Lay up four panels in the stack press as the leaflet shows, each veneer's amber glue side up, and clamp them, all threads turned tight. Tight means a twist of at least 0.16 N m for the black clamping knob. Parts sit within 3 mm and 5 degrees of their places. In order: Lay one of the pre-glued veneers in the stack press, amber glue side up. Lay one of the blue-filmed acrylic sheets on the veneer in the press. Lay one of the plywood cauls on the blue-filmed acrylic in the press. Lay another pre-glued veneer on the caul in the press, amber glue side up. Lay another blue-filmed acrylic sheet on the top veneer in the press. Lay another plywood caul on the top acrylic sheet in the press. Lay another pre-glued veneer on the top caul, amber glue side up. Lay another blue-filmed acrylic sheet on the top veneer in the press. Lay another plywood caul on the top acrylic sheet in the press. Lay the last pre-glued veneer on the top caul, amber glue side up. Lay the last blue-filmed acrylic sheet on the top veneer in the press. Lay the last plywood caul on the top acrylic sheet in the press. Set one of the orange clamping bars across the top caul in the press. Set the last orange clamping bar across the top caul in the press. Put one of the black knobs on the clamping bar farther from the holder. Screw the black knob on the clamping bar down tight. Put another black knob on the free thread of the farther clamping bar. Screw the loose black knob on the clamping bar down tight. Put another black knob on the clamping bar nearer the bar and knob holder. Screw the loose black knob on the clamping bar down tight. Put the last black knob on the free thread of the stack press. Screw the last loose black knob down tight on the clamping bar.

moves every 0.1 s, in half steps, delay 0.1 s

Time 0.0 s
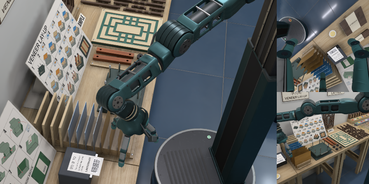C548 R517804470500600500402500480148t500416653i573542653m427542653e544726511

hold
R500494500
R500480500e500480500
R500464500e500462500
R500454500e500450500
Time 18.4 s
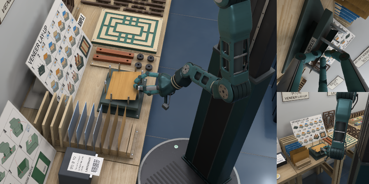C548 R526848573404525515475403503012t500486652i512507652m488507652e603781515

R526498494500500498500t500497501
R530480495500500492500t500499500
R528460495498500484500t500501500
R522438494498496476500
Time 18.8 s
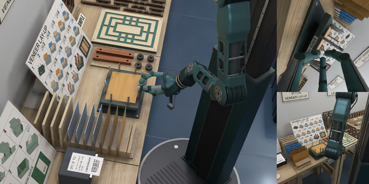C548 R531846572406530515471404504014t500483653i512507652m488507652e599780510

R514426496503488472500t500499500i502501500m498501500
R502432496511474472500t500499500
R488448494520458474500
R472466491530442481500
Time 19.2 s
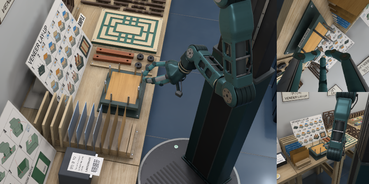C548 R534832570412548505452412494016t500483653i514508652m486508652e604777507

R462480487536430485500
R454486483538424489500
R452488481538422491500
R450488475538422491500
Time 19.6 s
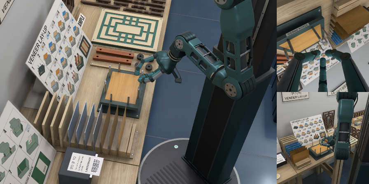C548 R526828566423559476459425448016t500483653i514508652m486508652e608782520

R449486471538422493500
R445486467538422493500
R443488463536422495500
R441488455536422495500
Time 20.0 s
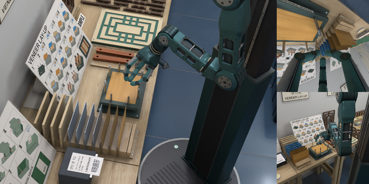C548 R516826559447573457496447415017t500483653i514508652m486508652e603786534

R441490449538422495500
R443490443538424497500
R443490439538424497500
R445492433540424497500
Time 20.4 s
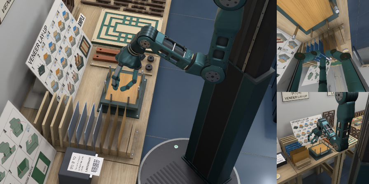C548 R505824548475586456545470416017t500483653i514508652m486508652e591788544

R447496429540424497500
R449502423542424499500
R451508419542426499500
R459514423538432499500
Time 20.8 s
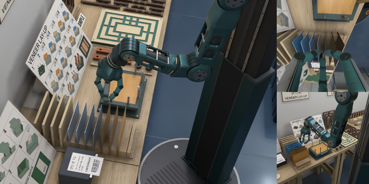C548 R494824533496597478584491447017t500483653i514508652m486508652e575787544

R469516433532442501500
R479516452524460500500
R489512470514474500500
R494506486506488500500
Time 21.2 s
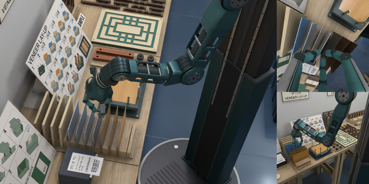C548 R488828520501600499598499481017t500483653i514508652m486508652e567785538

hold
hold
hold
hold
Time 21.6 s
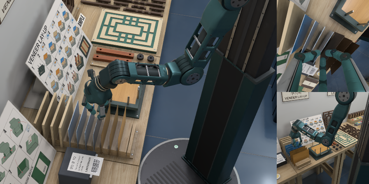C548 R488828519501600501599499484017t500483653i514508652m486508652e566785537

R500506500
R500516500
R500528500498500502500
R500534500
R500536502
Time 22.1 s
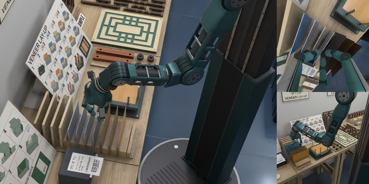C548 R488831519500600500599500484017t500483653i514508652m486508652e566785538

R500532500t500503500i498499500m502499500
R500522500t500506500i497498500m504498500
R500510500
R500504500t500506500i496498500m504497500
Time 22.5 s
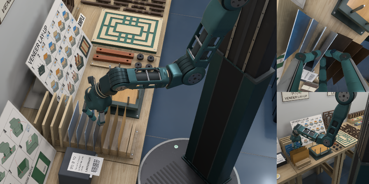C548 R488838519500600500599500484013t500486653i513507652m487507652e567786538

R500502500t500506500i496498500m504497500
Rt500501500m505497500
Ri501500500m505497499
Rt500504498i498499499m503498498
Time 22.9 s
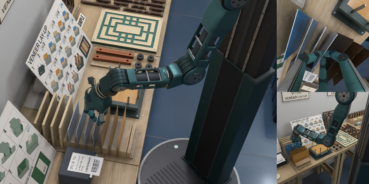C548 R488838519500600500599500484005t500490654i510506653m490506654e568786538

Rt500514493i487493492m513492491
Rt500523487i476486483m524486481
Rt500528482i472484477m530483474
R500498500i474485479m528484476
R500490500
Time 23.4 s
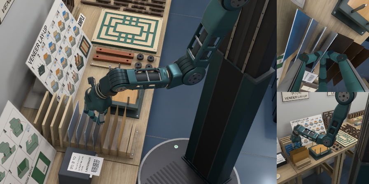C548 R488838519500600500599500484000t500491653i506503650m494503651e568786538

R500476500
R500452500i475486480
R498428500
R498404500
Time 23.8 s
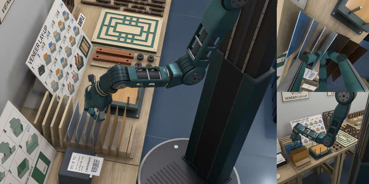C548 R488833520500600500599500484000t500491653i506503650m494503651e567786538

R502390504500502500500
R510390516496510504500i476485480m526483477
R515400534492520508500i476485480m526483477
R525424554484534512500t500528481i476485480m526483477
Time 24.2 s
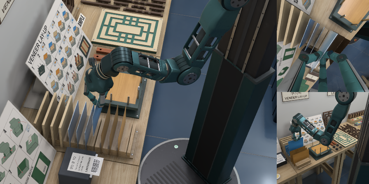C548 R489812521498600499598502481000t500491653i506503650m494503651e563784537

R533450571478546516500i476485480m526483477
R537476575472554515500i476485480m526483477
R537492573466556513500i476485480m526483477
R537506567464558511500i476485480m526483477
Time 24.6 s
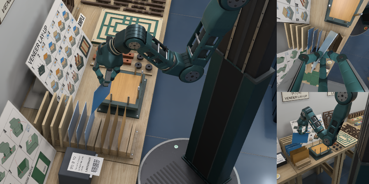C548 R494800534485598485587506451000t500491653i506503650m494503651e568786542

R535514561464558511500i476485480m525482477
R535518555462556509500i476485480m525482477
R535520551462556509500i476485480m525482477
R535520547462558509500i477485480m525482477
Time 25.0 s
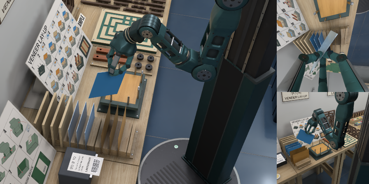C548 R501802547468589468560493420000t500491653i506503650m494503651e583788545

R535522541462558509500i477485481m525482478
R535522537462556509500i477485481m525482478
R533524535462556509500i477485481m525482478
R533524533462556509500i477485481m525482478
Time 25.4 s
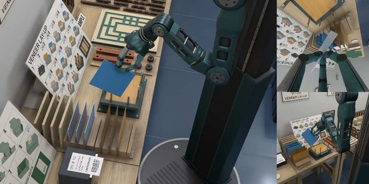C548 R507806556448576462524470408000t500491653i506503650m494503651e597787541

R533524529462556509500t499529481i477485481m525482478
R534524527460556509500t499529481i477485481m524481478
R532526525460556509500i477485481m524481478
R528526523460556509500i477484481m524481478
